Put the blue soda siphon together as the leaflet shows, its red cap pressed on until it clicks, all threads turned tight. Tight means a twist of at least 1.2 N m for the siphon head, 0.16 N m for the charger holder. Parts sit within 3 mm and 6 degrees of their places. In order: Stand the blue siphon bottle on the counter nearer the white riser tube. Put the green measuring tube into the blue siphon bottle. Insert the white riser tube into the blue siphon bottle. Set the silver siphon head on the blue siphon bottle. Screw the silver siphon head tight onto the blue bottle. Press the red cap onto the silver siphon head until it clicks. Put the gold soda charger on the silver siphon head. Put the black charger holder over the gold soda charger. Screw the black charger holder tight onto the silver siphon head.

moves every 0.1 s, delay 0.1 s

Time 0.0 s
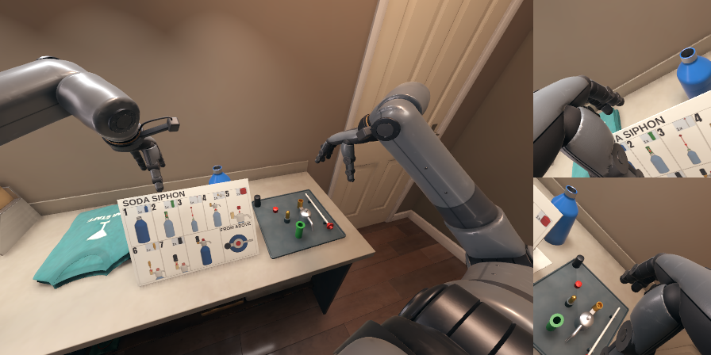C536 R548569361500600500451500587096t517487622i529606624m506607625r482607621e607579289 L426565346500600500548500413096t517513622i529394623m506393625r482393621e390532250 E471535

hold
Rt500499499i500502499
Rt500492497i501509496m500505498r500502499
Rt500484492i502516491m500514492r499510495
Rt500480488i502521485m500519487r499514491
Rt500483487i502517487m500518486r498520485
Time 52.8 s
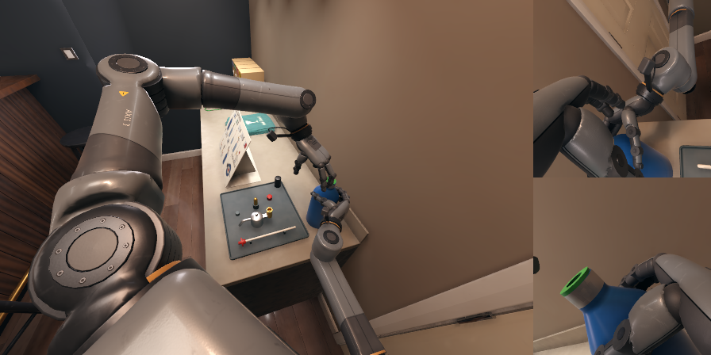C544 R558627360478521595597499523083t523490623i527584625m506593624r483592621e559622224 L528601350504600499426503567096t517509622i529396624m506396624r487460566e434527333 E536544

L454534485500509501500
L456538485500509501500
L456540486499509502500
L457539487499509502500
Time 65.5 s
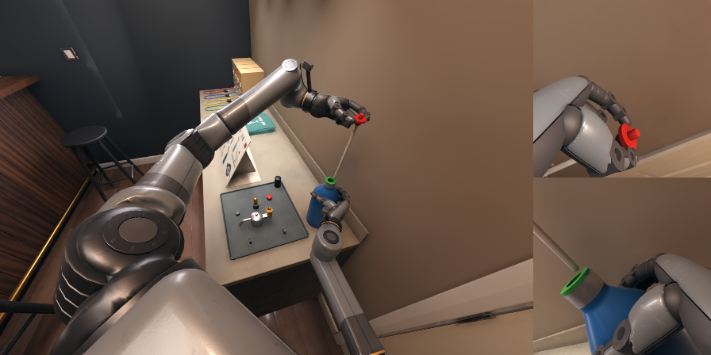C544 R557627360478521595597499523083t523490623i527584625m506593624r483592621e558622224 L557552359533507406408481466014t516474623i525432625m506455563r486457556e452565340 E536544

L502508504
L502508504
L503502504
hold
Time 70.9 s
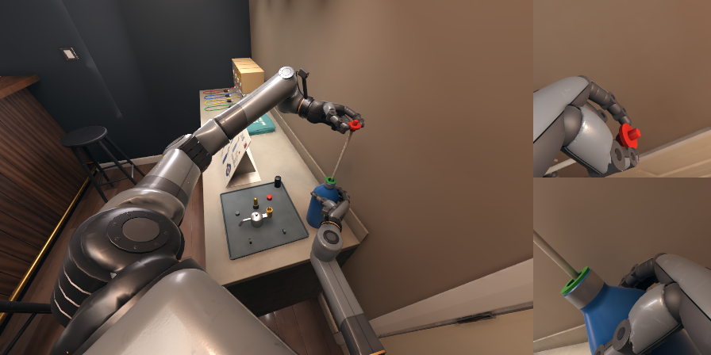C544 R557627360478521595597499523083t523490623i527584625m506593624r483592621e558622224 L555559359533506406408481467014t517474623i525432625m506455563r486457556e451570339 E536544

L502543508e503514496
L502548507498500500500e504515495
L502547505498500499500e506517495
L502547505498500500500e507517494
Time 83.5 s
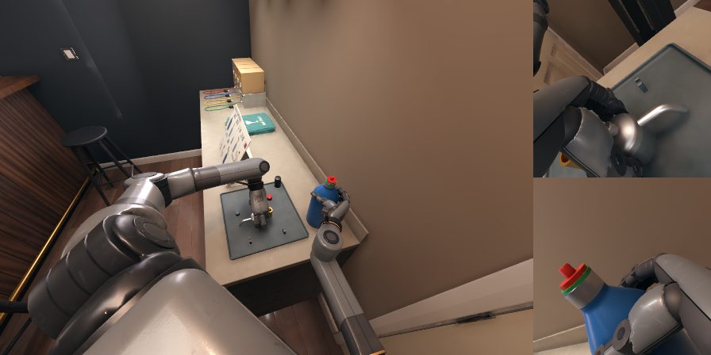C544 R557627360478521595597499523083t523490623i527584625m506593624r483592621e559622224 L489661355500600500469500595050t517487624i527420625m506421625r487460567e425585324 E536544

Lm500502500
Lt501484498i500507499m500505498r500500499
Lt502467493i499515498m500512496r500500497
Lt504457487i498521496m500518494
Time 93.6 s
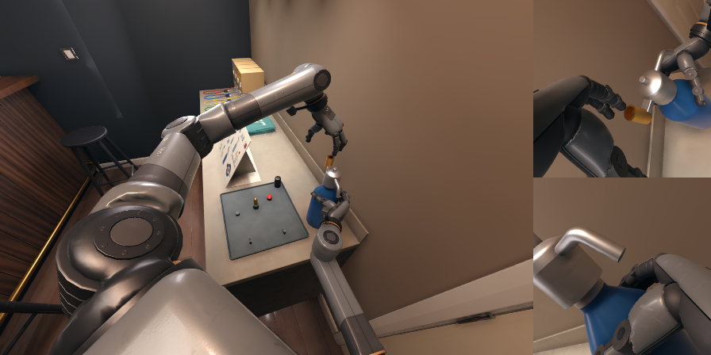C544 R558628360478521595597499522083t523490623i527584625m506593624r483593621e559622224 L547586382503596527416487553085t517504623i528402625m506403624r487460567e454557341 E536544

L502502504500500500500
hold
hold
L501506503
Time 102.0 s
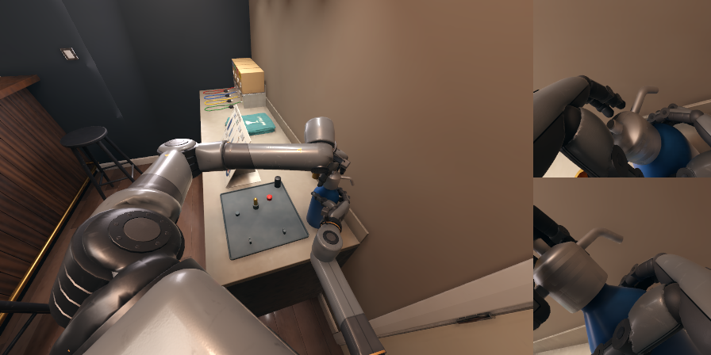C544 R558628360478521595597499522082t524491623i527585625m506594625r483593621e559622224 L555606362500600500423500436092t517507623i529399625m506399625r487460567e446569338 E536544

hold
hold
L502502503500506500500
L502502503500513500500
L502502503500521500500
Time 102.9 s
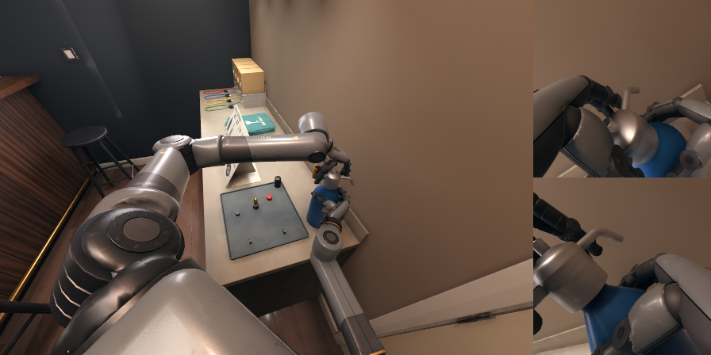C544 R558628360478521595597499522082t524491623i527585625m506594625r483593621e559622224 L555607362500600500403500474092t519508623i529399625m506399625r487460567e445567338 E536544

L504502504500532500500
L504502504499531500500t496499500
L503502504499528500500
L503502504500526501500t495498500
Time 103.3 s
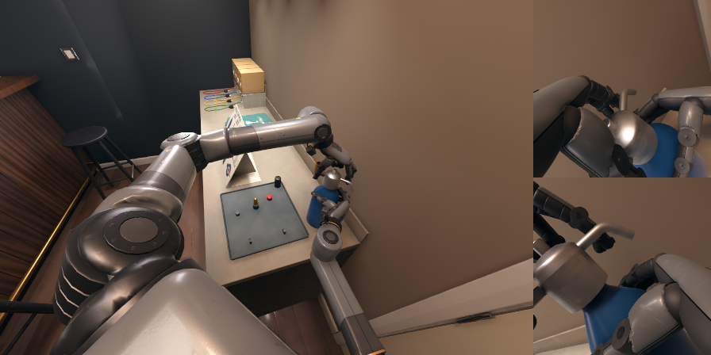C544 R558628360479521596598499522082t524491623i527585625m506594625r483593621e559622224 L556607362501600500402500521093t520509623i529399625m506399625r487460567e450566340 E536544

L503502504500525501500t494498500
L504502503499523501500
L503502503499520501500t492498500
L503502503500518501500t491498499e518494501
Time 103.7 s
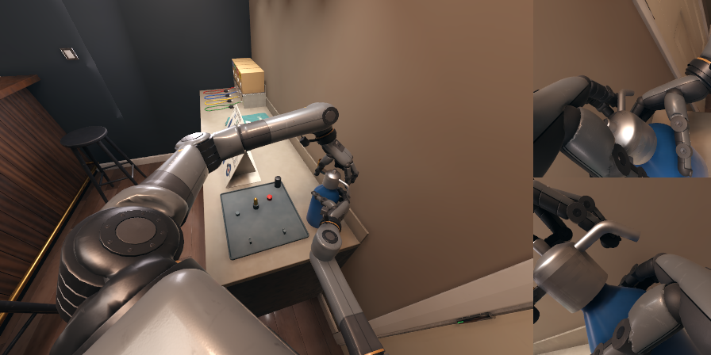C544 R558628360480521596598499521082t525491623i527585625m506594624r483593621e558622224 L557607361501600500415500553093t521508623i529399625m506399625r487460567e459566340 E536544

L503502502500517501500t490498499
L503502502500514501500t489497499
L503502502499510501500t488495500
L502502501499509501500t487494500
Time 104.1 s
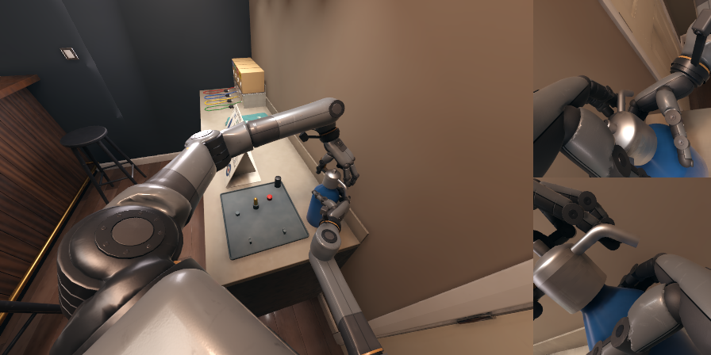C544 R558628360481521596598499519081t527492623i527585625m506594624r483593621e558622224 L557607362501600501427500568092t522507623i529399625m506399625r487460567e464565340 E536544

L502502501500509501500t487494500
L502502501500510501500t486494500
L502502502499499500500
Lt486495500
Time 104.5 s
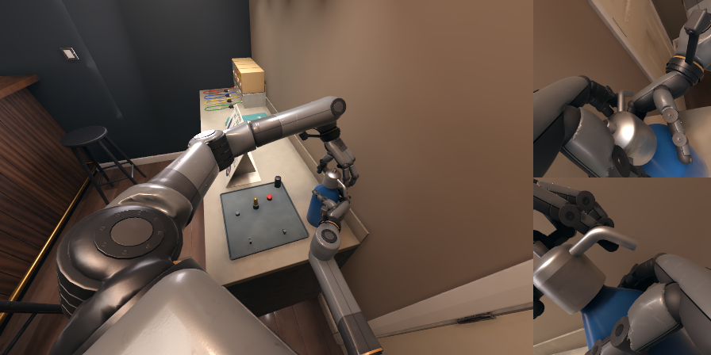C544 R558628360482521596598499519080t528493624i527585625m506594624r483593621e557622224 L557607362501600500431501573091t520506623i529399625m506399625r487460567e466565340 E536544

L502502502500501501500
hold
hold
L503502502500495501500
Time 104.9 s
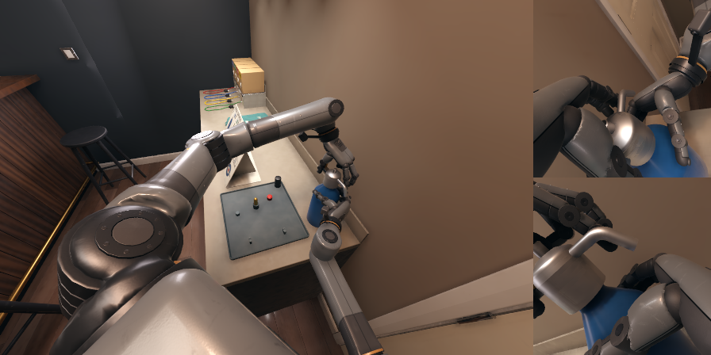C544 R559628360481521596598499520080t528493624i527585625m506594624r483593621e558622224 L557607362502600500427501568090t515505623i529399625m506399625r487460567e464565340 E536544

L501502503500485501500t491495499
L501502503500478500500t494496500
L501501503500476500500t497497500
L500502503500480501500t501499500e480496499
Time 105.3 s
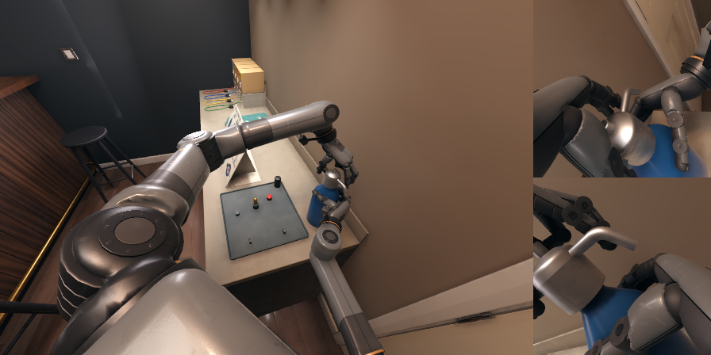C544 R558628360480520596598499521080t528493624i527585625m506594624r483593621e558622224 L557606362502600501414501551087t509502623i529399625m506399625r487460567e457566340 E536544

L500501503500486500500t507504501
R502516501 L500490504499492500500t508506501
L500478503
L501467503
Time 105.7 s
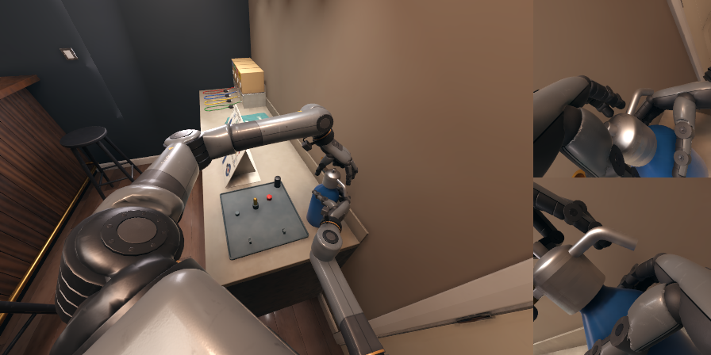C544 R558628360480520596598499521080t528493624i527585625m506594624r483593621e558622224 L556604362501600501405501530090t513505624i529399625m506399625r487460567e451564340 E536544

L498463505500500500500t502499500i500503500m500503500
L484470513500498501500t501493500i499508500m500509500
L467481521500497501500t501489500i499511500m500512500
L454494527499497500500t500489500i499511500m500512500e466489494
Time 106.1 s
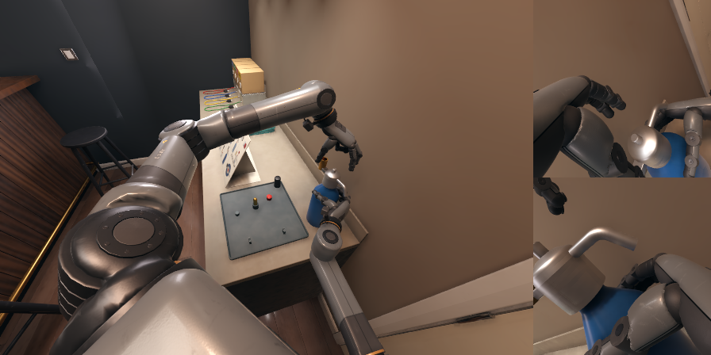C544 R558628360479520596598499521080t528493624i527585625m506594624r483593621e557622224 L551588365501600501404500528082t517503624i528405625m506404625r487460567e446557340 E536544

L448507531499496500500t500490500i499511500m500512500
L449523530499495501500t500489500i499511500m500512500
L456537526499495501500t500489500i499510500m500505500
R502516501 L465549523499495501500i500504500m500505500
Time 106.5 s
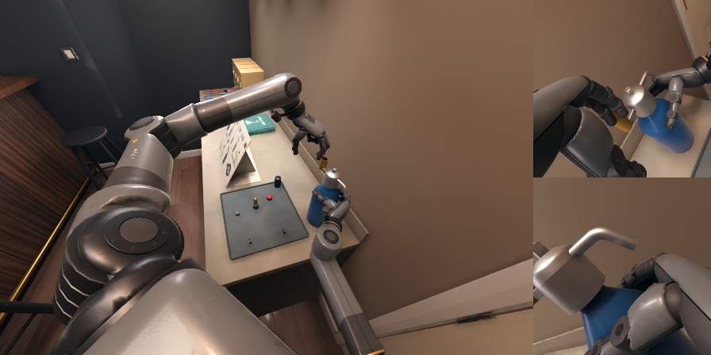C544 R558627360480520596598499521080t528493624i527585625m506594624r483593621e558622224 L531591374501600501403501523058t517491624i527417625m506417625r487460567e434556337 E536544

L471556519500495501500t500498500i500503500m500503500
L474558517500495501500t500502500m500501500e487511492
L474558517500496500500t500495499i500505499m500503499r500500499
L474559517500496500500t500499500i500501500m500501500r500500501
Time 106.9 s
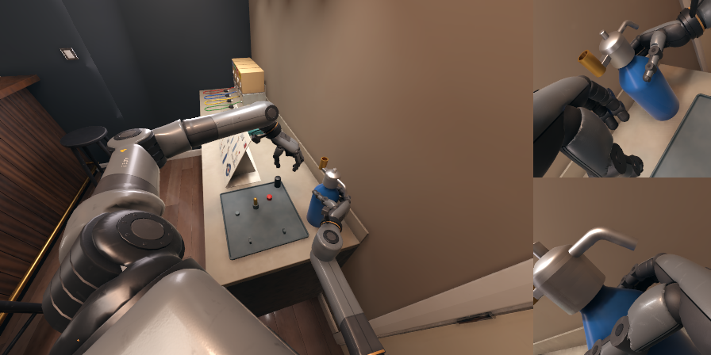C544 R558627360479520596598499521080t528493624i527585625m506594624r483593621e558622224 L517613382500600500401500515047t517485624i526422625m506422625r487460567e426560332 E536544

L475558516500495501500t500495500i500502500m500503500r500500499
L478553514500496501500t500501500i500498500m500500501r500500501
L482547511500497501500
L491534507500498500500m500499500
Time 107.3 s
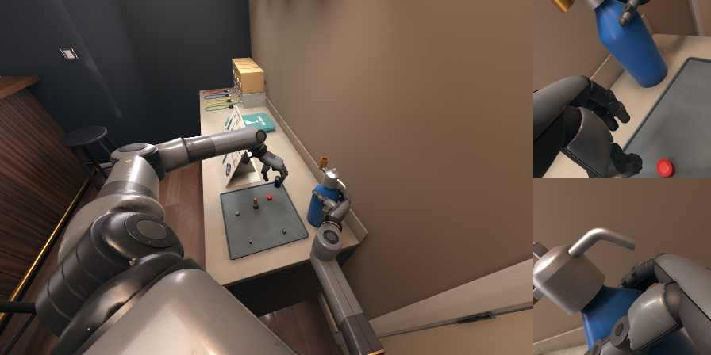C544 R558627360479520596598499521080t528493624i527585625m506594624r483593621e558622224 L505638388500600500400500509041t517482624i526425625m506424625r487460566e424569330 E536544

L498523504
L501512503500499500500
hold
hold
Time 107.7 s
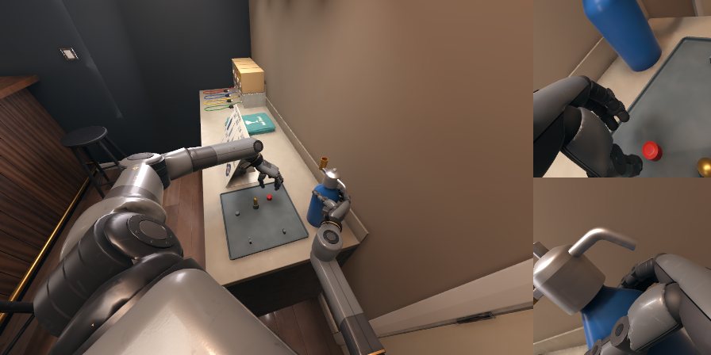C544 R558627360479520596598499521080t528493624i527585625m506594624r483593621e558622224 L502648389500600500400500507044t517484624i526423625m506423625r487460567e426574329 E536544

hold
hold
L501502502
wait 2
L500510502e502500501
L499518501
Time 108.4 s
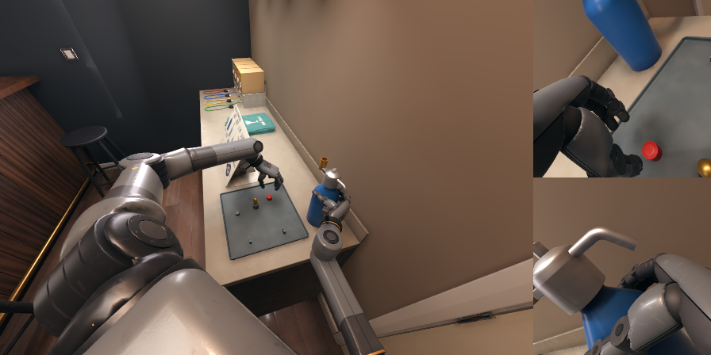C544 R558627360479520596598499521080t528493624i527585625m506594624r483593621e558622224 L502648389500600501400500507044t517484624i526423625m506423625r487460567e426574329 E536544

L500524501499499500500
L500527502
L500527502
L500525502t500497500i500502500m500503500
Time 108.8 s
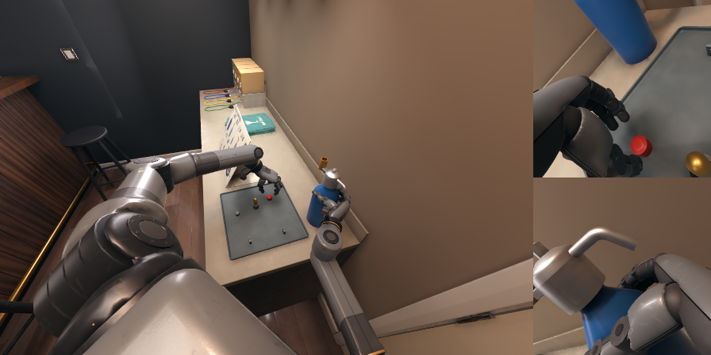C544 R558628360479520596598499521080t528493624i527585625m506594624r483593621e558622224 L502657389500600500400500506044t517484624i526423625m506423625r487460567e428577329 E536544

L501521502t500495500i500505500m500505500
L501515502t500495500m500505500
L501509502t500495500i500505500m500504500
Lt500492499m500504499r500500499
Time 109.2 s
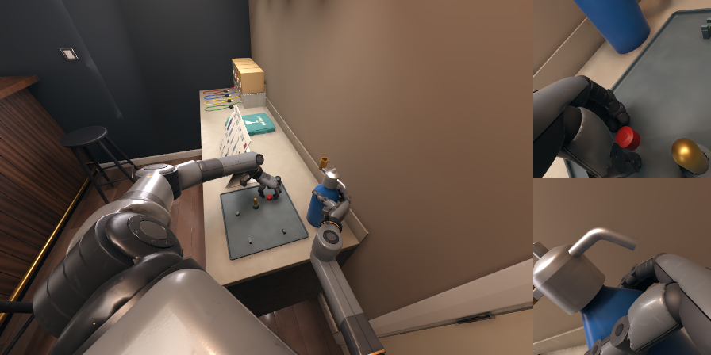C544 R558628360479520596598499521080t528493624i527585625m506594624r483593621e558622224 L501665389500600500400500506036t517480624i526427625m506427625r487460567e431582328 E536544

Lt500499500i500501500m500501500
Lt500494499i500503500m500503499
Lt500500501i500502500m500502500
Lt500497500i500504500m500504500
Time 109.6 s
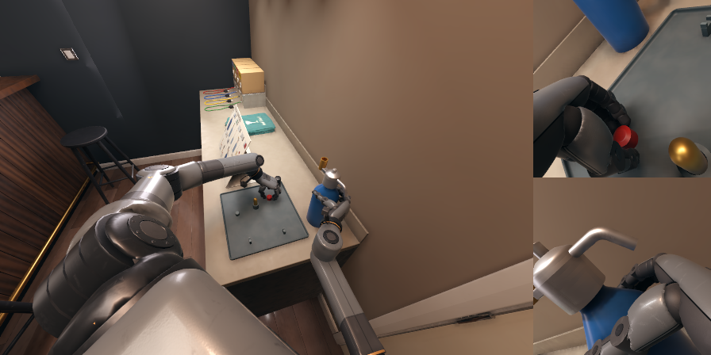C544 R558628360479520596598499521080t528493624i527585625m506594624r483593621e558622224 L502666389500600500400500506029t517475623i526430624m506430624r487460566e431582328 E536544

Lt500497500i500504500m500504500
Lt500496500i500504500m500504501
Li500505500m500504500
Lt500502500i500499500m500504500
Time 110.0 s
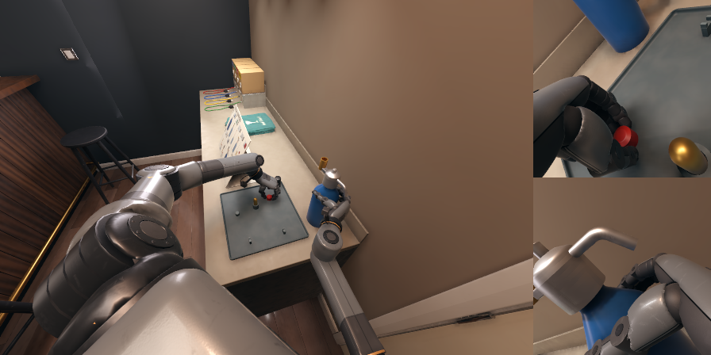C544 R558628360479520596598499521080t528493624i527585625m506594624r483593621e558622224 L502666389500600500400500506021t517472623i525434625m506435624r487460566e431582328 E536544

Li500499500m500503500
Lt501484496i499507498m500506498r500500499
Lt503469489i499515496m500511495r500500497
Lt503472490i499513496m500510495
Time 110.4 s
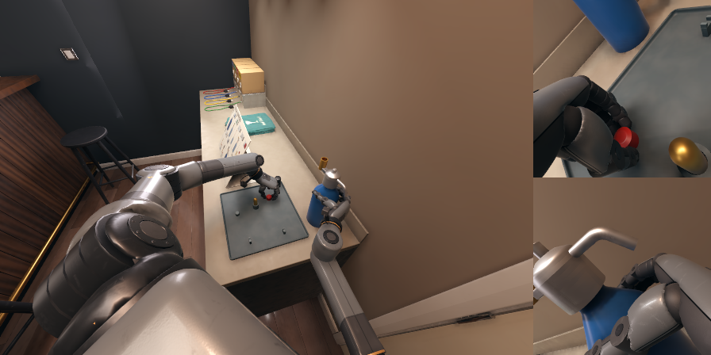C544 R558628360479520596598499521080t528493624i527585625m506594624r483593621e558622224 L501666389500600500400500506020t517473623i525435625m506438625r487460566e431582328 E536544

Li499513496m500511495r500500497
Lt503474490i499515495m500513494r500500497
L501500503
L501489503r500500497
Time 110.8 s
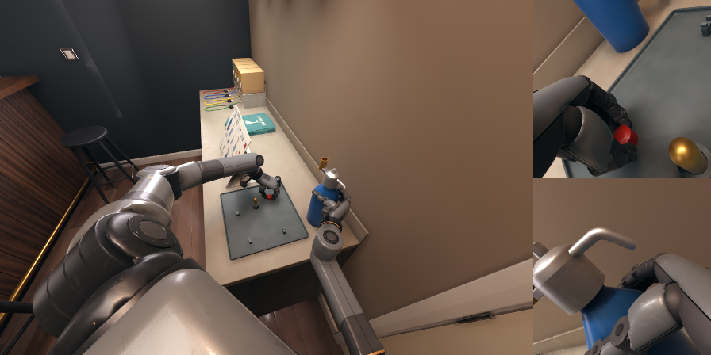C544 R558628360479520596598499521080t528493624i527585625m506594624r483593621e558622224 L501666389500600500400500506016t517469623i525435625m506437625r487460563e431582328 E536544

L501476503r500500497
L502466502
L503460501499501500500r500499498e488477503
L508455498499503500500t504472489i499516495r500499498e491475505
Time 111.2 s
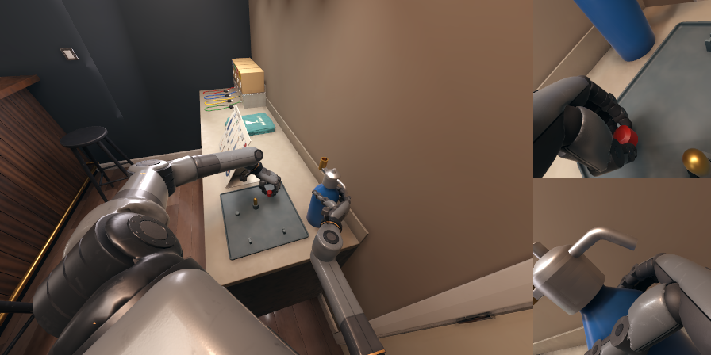C544 R558628360479520596598499522080t528493624i527585625m506594624r483593621e558622224 L502656389500600500400500506016t517469623i525436625m506437624r487460559e427577329 E536544

L515452496500505500500t504470487i499517494m500515493
L522448492499508500500t505467485i498519493m500516492r500499499
L527445490499510501500t505463483i498520492m500518491
L529445489499510501500r500498499
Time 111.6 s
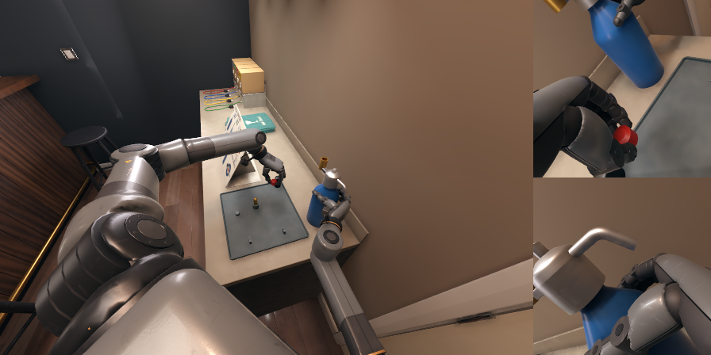C544 R558627360479520596598499522080t528493624i527585625m506594624r483593621e558622224 L508633386500600500401500513016t517469623i525436625m506437624r487459557e424567330 E536544

L530444489499510500500e512483509
L529445489499510500500t506464482
L530445489500510500500
L534448487500511500500
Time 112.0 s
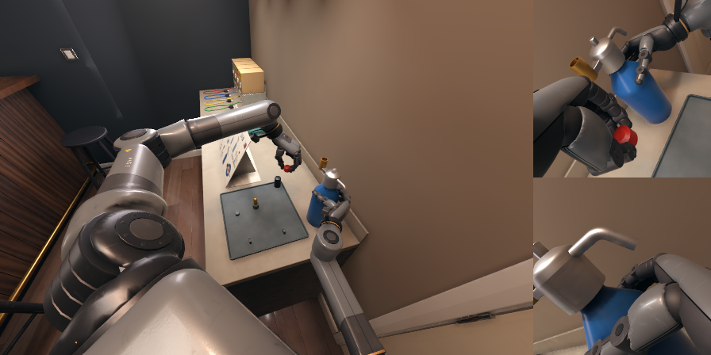C544 R558628360479520596598499522080t528493624i527585625m506594624r483593621e558622224 L520608379499600500404500529016t516469623i525436625m506437624r486457556e430560334 E536544

L538454484499511500500
L547467480499511500500
L554483477499511500500e543497510
L553495477499509500500e541497507
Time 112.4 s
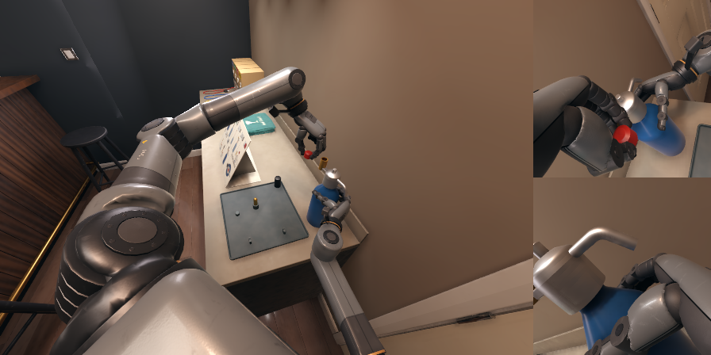C544 R558628360479520596598499522080t528493624i527585625m506594624r483593621e558622224 L536587371500600500410500544015t517468623i525435625m506437624r486457556e443557340 E536544

L545502481500507500500e537501504
L527510489500505499500
L511516498500503499500
L502512503
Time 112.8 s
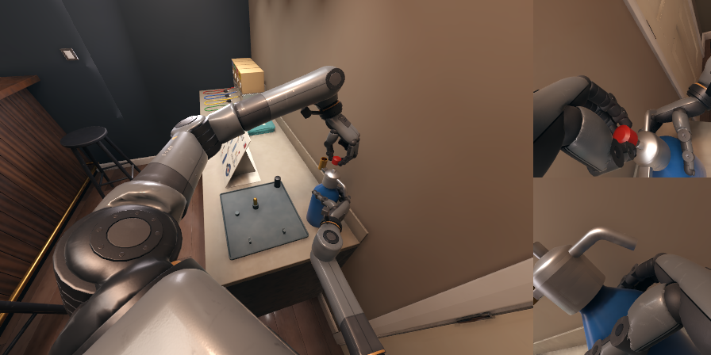C544 R558627360479520596598499522080t528493624i527585625m506594624r483593621e558622224 L555587361499600500416499554015t517468623i525435625m506437624r486457556e458557342 E536544

hold
hold
hold
hold
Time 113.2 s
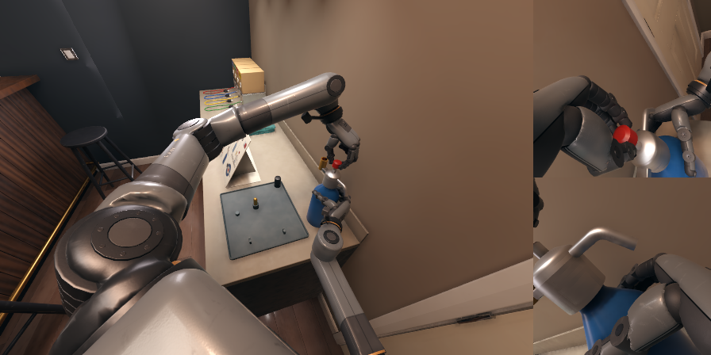C544 R558627360479520596598499522080t528493624i527585625m506594624r483593621e558622224 L555589361500600500417500555015t517468623i525435625m506437624r486457556e459558342 E536544

L501503504
hold
L501503504
L501502504
hold
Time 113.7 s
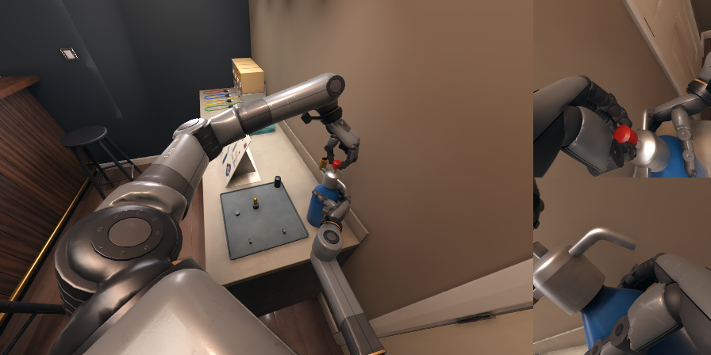C544 R558627360479520596598499522080t528493624i527585625m506594624r483593621e558622224 L555590361500600500416500555015t517468623i525435625m506437624r486457556e459558342 E536544

hold
hold
L501504503498500499500
L501507503497500499500
L501508504497500498500
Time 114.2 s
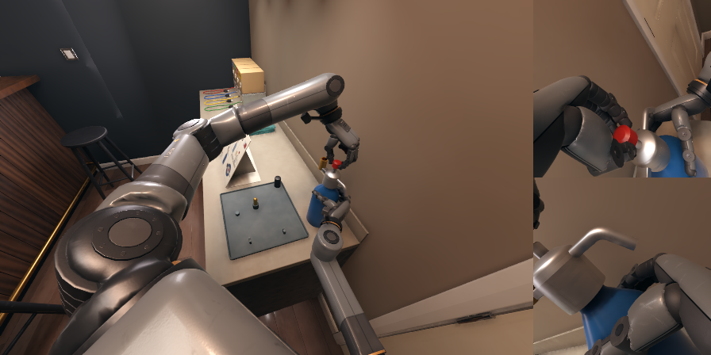C544 R558627360479520596598499522080t528493624i527585625m506594624r483593621e558622224 L555590361501600499416501555015t517468623i525435625m506437624r486457556e458559341 E536544

L502507504497500498500
L502507504
L501508503
L501508503
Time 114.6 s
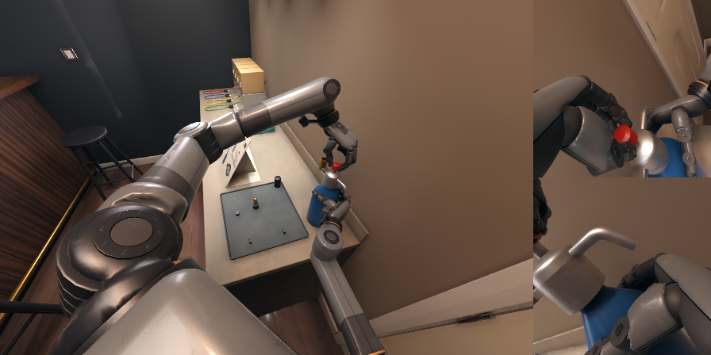C544 R558627360479520596598499522080t528493624i527585625m506594624r483593621e558622224 L555592362503600496417505555015t517468623i525435625m506437624r486457556e459561341 E536544

L501508503t506465483i498521491m500519490
L501508503
L501508503
L501507503
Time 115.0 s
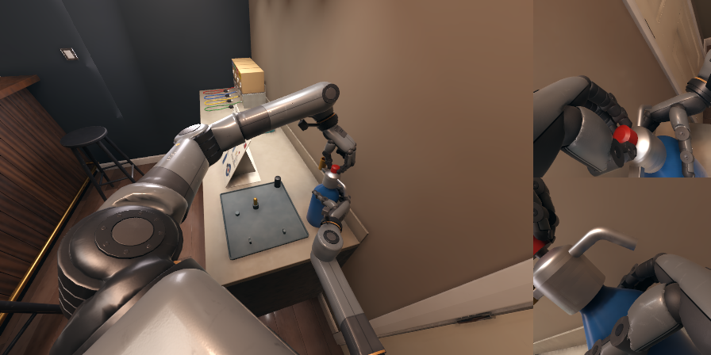C544 R558627360479520596598499522080t528493624i527585625m506594624r483593621e558622224 L555595361503600496417505555015t517468623i525436624m506438624r486457556e458562341 E536544

L501507503
L501510503
L501512503
L501514503
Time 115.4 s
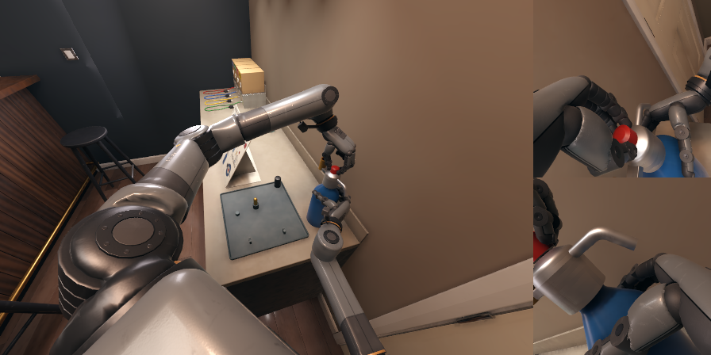C544 R558628360479520596598499522080t528493624i527585625m506594624r483593621e558622224 L556596362503600496417505555015t517469623i525436624m506438624r486457556e458563341 E536544

L501516504
L501518504t505463482i498519493m500517492
L501518503
L502503505499500500500
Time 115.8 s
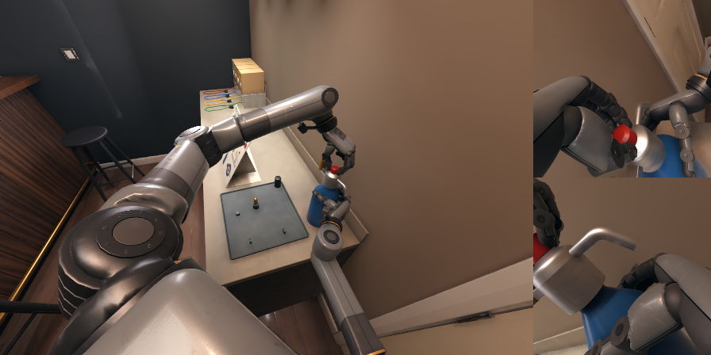C544 R558628360479520596598499522080t528493624i527585625m506594625r483593621e559622225 L556597362504600496417505555015t517469623i525436624m506438623r486457556e458563341 E536544

L502502504499500501500
hold
hold
hold
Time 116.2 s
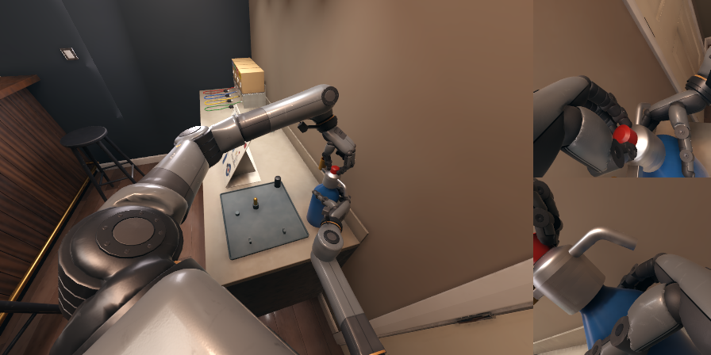C544 R558627360479520596598499522080t528493624i527585625m506594625r483593621e558622224 L556596362503600496417505555016t517469623i525436624m506438624r486457556e458563341 E536544

hold
L501504503499500501500
hold
hold
L501503503
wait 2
L501502503
L501502503500501499500
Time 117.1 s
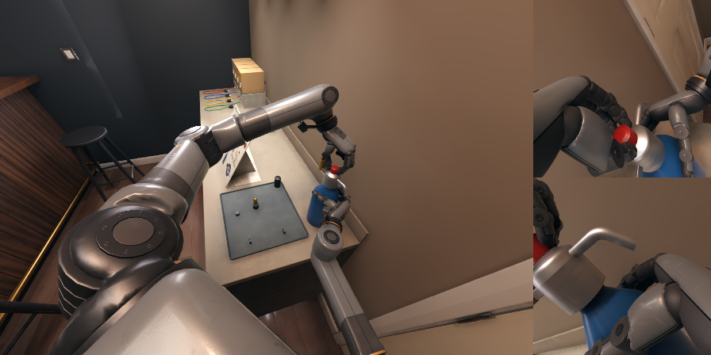C544 R558627360478520596598499522080t528493624i527585625m506594625r483593621e558622224 L555596362503600496416505555016t517469623i525436624m506438624r486457556e458563341 E536544

Lt504466485i498519494m500516492
Lt503473489i499515495m500513494
Lt504471487i499516494m500514493
Lt503474490i499515495m500512494
hold
L502501503500499501500
L502500503
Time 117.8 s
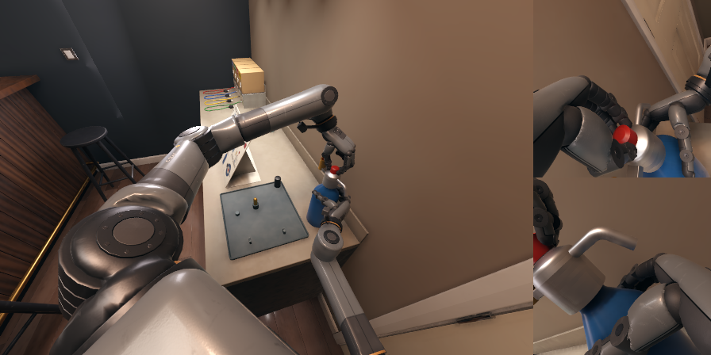C544 R558627360478520596598499522080t528493624i527585625m506594625r483593621e558622224 L555596362504600496417505555016t517469623i525436624m506438624r486457556e458563341 E536544

hold
Lt503472489m500513494
Lt504468486i499517494m500515493
Lt505465484i498519493m500517492
Lt503471488i499515495m500514494
Lt501490497i500505498m500505498
Lt500501500i500499500m500499500
Lt500501500i500499500m500499500
L501501503t500502500i500498500m500498500
Lt500502500i500498500m500498500
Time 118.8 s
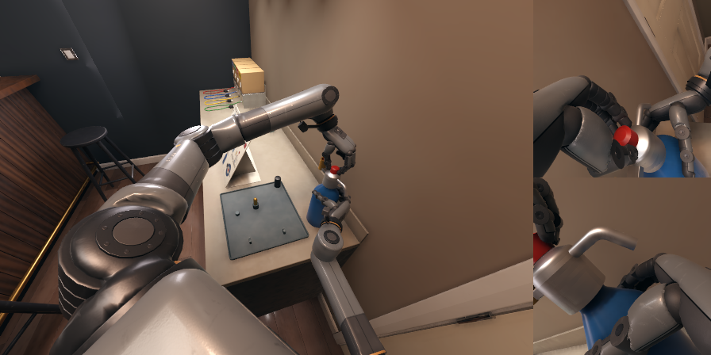C544 R558627360478520596598499522080t528493624i527585625m506594625r483593621e558622224 L555596361503600496416505555021t517472623i525434625m506436624r486457556e458563341 E536544

Lt500506500i501494500m500494500r500501502
Lt500511500i501490500m500489500r500502505
Lt500509500i501492500r500503506
Lr500502507
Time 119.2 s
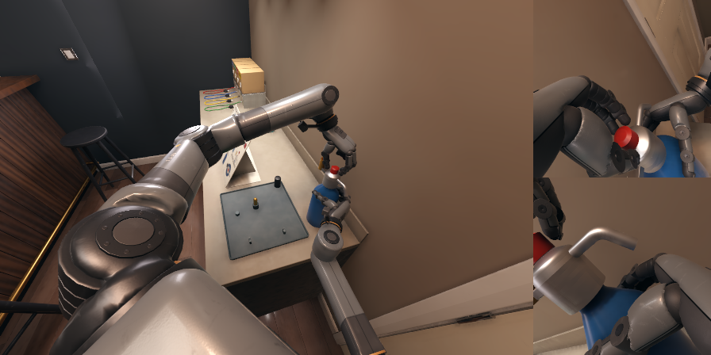C544 R558628360478520596598499522080t528493624i527585625m506594625r483593621e558622224 L555596361503600496416505555035t517479623i526426625m506428624r487458559e458563341 E536544

Li500499500r500501505
Lr500500504
hold
hold
L501500503
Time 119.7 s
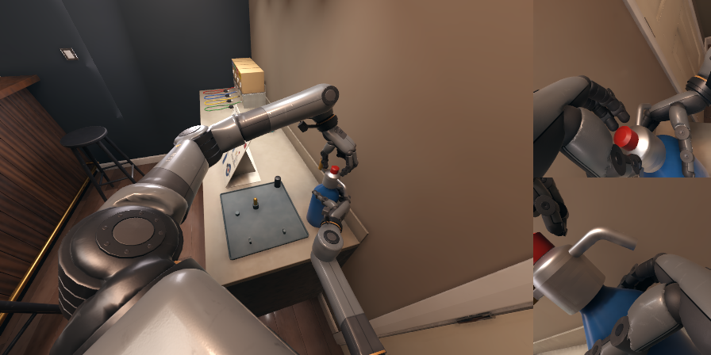C544 R558627360478520596598499522080t528493624i527585625m506594625r483593621e558622224 L555596361503600496416505555042t517483623i526424625m506424624r487460566e458563341 E536544

L501489503
L498478504t500497500i500503500m500503500
L483476508500499500500t500496500i500502500m500502500
L465481512500497500500t501483497i499508499m500508498r500500498
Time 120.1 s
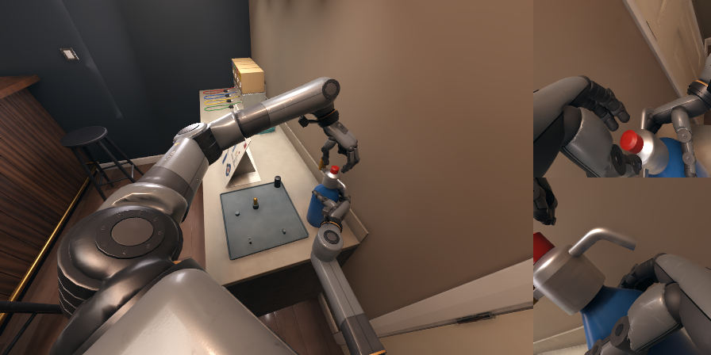C544 R558627360478520596598499522080t528493624i527585625m506594625r483593621e558622224 L555590361503600496416505555041t517482623i526424625m506425624r487460566e458561341 E536544

L448493515500496501500t500499500i500501500m500501500r500500501e454491494
L440505516500495501500t501489498i499507499m500506499r500500499e447492489
L441520516500495501500t500506501i500499500m500498501r500500501e449496485
L446533515499495501500t500504501e454500482
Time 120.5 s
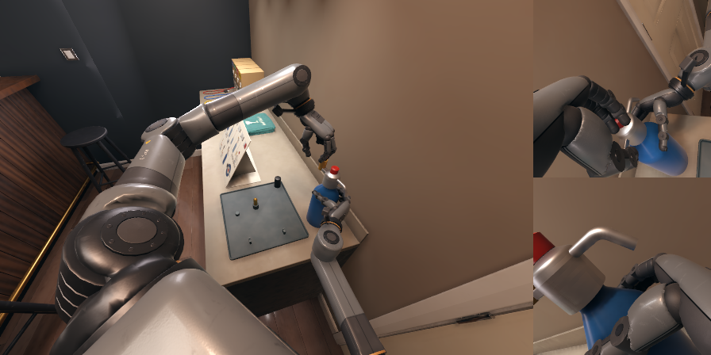C544 R558628360478520596598499522080t528493624i527585625m506594625r483593621e558622224 L534586366503600498413504550029t517474622i526429624m506429624r487460566e440557339 E536544

L453543514499495501500i500497501r500500501e462501482
L458551513500495501500e469502483
L461554512500495501500
L461554512500495502500t500501500
